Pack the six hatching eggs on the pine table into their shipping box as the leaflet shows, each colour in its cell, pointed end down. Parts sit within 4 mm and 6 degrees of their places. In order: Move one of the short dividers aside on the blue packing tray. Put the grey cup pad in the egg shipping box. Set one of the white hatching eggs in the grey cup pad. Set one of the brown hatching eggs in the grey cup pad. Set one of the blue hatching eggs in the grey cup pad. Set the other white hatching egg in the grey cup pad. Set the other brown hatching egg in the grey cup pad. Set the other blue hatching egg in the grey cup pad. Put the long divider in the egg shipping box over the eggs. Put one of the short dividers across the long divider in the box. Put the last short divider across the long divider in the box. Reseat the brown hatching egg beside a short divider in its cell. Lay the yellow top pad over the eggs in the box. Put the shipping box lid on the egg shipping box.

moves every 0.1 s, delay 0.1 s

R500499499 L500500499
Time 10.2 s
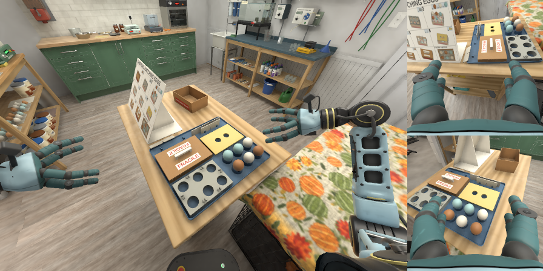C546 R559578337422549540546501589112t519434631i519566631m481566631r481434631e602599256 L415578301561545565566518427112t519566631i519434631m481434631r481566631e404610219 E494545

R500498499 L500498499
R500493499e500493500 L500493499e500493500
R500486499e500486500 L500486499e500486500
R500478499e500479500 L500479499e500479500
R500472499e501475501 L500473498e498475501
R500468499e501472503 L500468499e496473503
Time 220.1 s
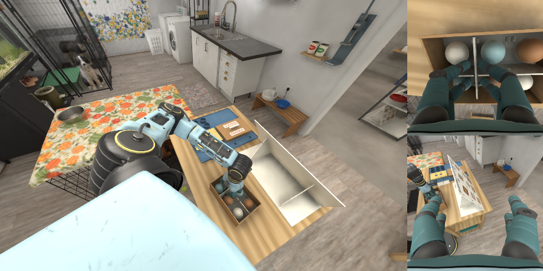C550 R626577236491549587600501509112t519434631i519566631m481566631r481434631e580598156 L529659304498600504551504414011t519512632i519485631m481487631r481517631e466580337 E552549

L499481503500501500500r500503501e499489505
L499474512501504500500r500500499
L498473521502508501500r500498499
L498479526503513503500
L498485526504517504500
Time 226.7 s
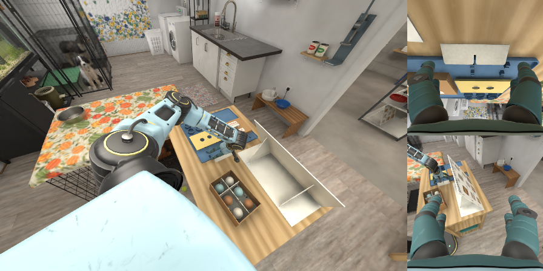C550 R626577235491549587600501509112t519434631i519566631m481566631r481434631e580598156 L526663361480590539411500454112t518579625i519424626m481422626r481577626e473571340 E552549

Li500498499m500493495r500507495
Lm500494495r500507494
Lm500493494r500507494
Lm500494495r500505496
hold
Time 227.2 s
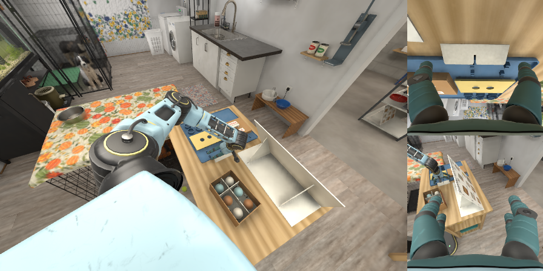C550 R626577235491549587600501509112t519434631i519566631m481566631r481434631e580598156 L526663361480590539411500454112t518579625i519422625m481411618r481589617e473571340 E552549

hold
L499506500r500501499
L499512501r500501499
L500515501
L500513500
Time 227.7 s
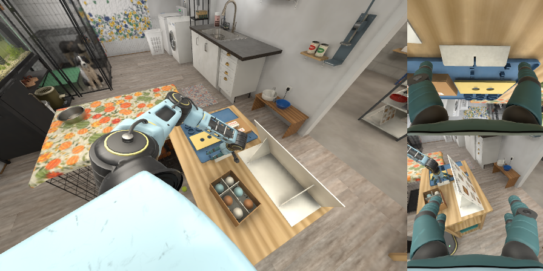C550 R626577235491549587600501509112t519434631i519566631m481566631r481434631e580598156 L526665361480590539411500454112t518579625i519421625m481408615r481591615e474573339 E552549

L499510499
L499508499
hold
hold
hold
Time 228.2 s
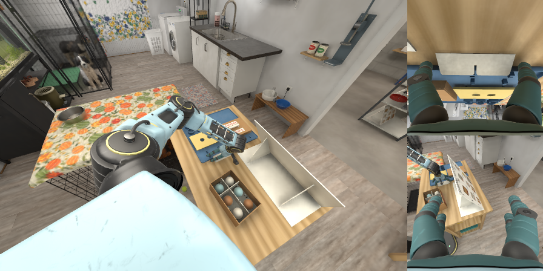C550 R626577235491549587600501509112t519434631i519566631m481566631r481434631e580598156 L526669361480590539411500454112t518579625i519421625m481408615r481592615e475574338 E552549

hold
Lt500491504i500508504
Lt500488506
Lt500489505i500508504
Li500507504
L499500500t500496502i500507503
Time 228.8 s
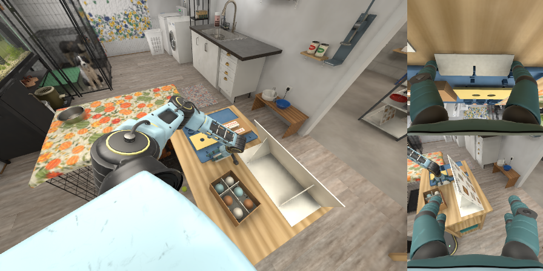C550 R626577235491549587600501509112t519434631i519566631m481566631r481434631e580598156 L526669361480590539411500454112t518568630i519429629m481408615r481592615e475574338 E552549

Lt500495502i500508503
Lt500493503
Lt500491504
Lt500489504
hold
Lt501491503
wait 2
L499497500
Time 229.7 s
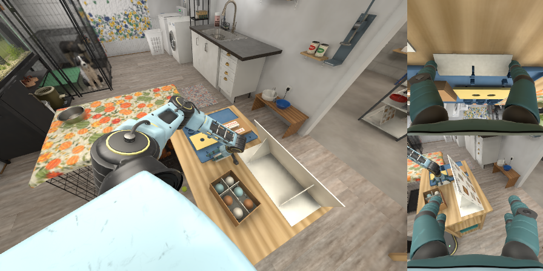C550 R626577236491549587600501509112t519434631i519566631m481566631r481434631e580598156 L526669361480590539411500454112t519565632i519428628m481408615r481592615e475574339 E552549

L499492500
L499480499
L499469498500501500500
L498465495498505502500
L496468491495510504500
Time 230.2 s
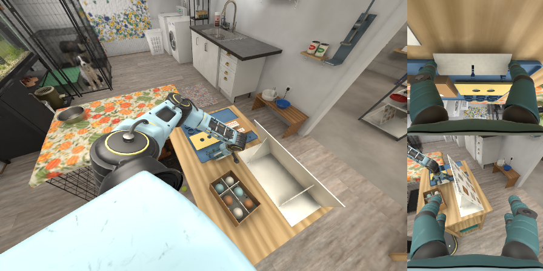C550 R626577235491549587600501509112t519434631i519566631m481566631r481434631e580598156 L526663361480590539411500454112t519565632i519428628m481408615r481592615e473572339 E552549

L496474488493515505500
L496479488493518506500
L496484487492520506500e492488503
L495486485492521506500e492488503
L494487484492520505500
